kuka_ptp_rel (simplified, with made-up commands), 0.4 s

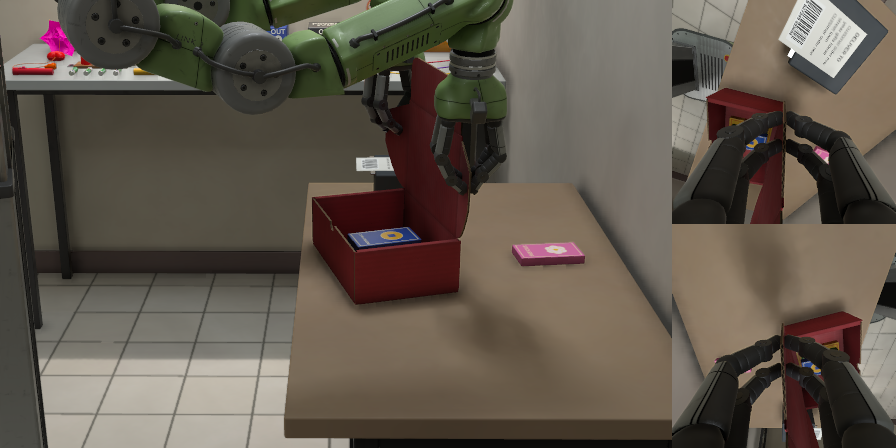R joints -4 -7 62 55 131 139 -34, 523 -146 182, 2 8 -100, -97 24 0, 0, tips 18 -7 146, 18 6 146, -18 7 146, -18 -6 146. L joints -4 -11 73 44 137 131 -30, 525 146 181, 2 -9 -100, 98 22 0, 0, tips 18 6 146, 18 -7 146, -18 -7 146, -18 6 146. Torso joints 791. Base. Camera -12 -1379 625, 26 90 -36, 96 -28 0

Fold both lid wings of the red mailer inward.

R: PTP_REL {A1 -2.79, A2 -3.52, A3 -3.86, A4 10.73, A5 -3.79, A6 2.37, A7 31.66}
R: SET_ring({ring_x 0.0, ring_y -1.1, ring_z 0.5})
L: PTP_REL {A1 -2.68, A2 -6.21, A3 -0.21, A4 8.90, A5 -1.94, A6 -0.01, A7 33.17}
L: GRIP(0.5)
